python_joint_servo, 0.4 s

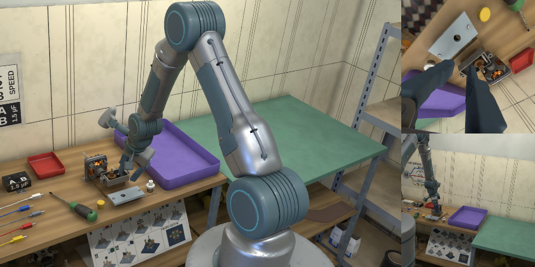R joints 21 44 114 0 -4 55, 591 -214 94, 41 -16 -90, 89 27 36, 30. Torso joints 261. Camera -208 717 930, 44 -76 -48, -82 -55 12
arm.servo_j([0.365, 0.768, 1.990, -0.003, -0.077, 0.965])
arm.gripper.move(0.030)
torso.move(0.261)

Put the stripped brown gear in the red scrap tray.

arm.servo_j([0.338, 0.799, 2.148, 0.015, -0.604, 0.572])
